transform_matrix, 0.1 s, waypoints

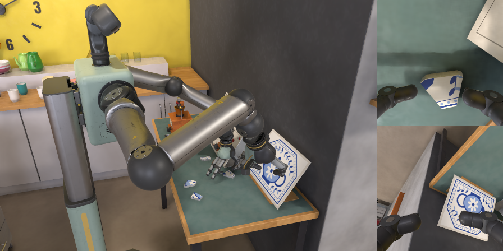R 466 -482 342, 45 14 -88, -47 88 -10, 41, tips 0 -30 130, 23 100 132, 0 28 131, -23 102 129. L 585 -26 17, -1 -15 -99, 99 12 -3, 49, tips 0 34 129, 23 -103 129, 0 -33 132, -23 -103 129. Base. Camera -64 -1133 903, 33 83 -44, 92 -38 -3
right matrix: -0.759 -0.472 0.449 0.466 -0.462 0.876 0.140 -0.482 -0.459 -0.101 -0.883 0.342; gripper: 0.041; thumb: 0.000 -0.030 0.130; index: 0.023 0.100 0.132; middle: 0.000 0.028 0.131; ring: -0.023 0.102 0.129
left matrix: -0.121 0.993 -0.008 0.585 0.982 0.118 -0.146 -0.026 -0.144 -0.026 -0.989 0.017; gripper: 0.049; thumb: 0.000 0.034 0.129; index: 0.023 -0.103 0.129; middle: 0.000 -0.033 0.132; ring: -0.023 -0.103 0.129
base: 0.000 0.000 0.000

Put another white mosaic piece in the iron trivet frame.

right gripper: 0.040; thumb: 0.000 -0.029 0.130; index: 0.023 0.103 0.128; middle: 0.000 0.027 0.131; ring: -0.023 0.103 0.129
left matrix: -0.118 0.993 -0.011 0.584 0.983 0.115 -0.146 -0.026 -0.143 -0.028 -0.989 0.011
base: 0.000 -0.001 0.000
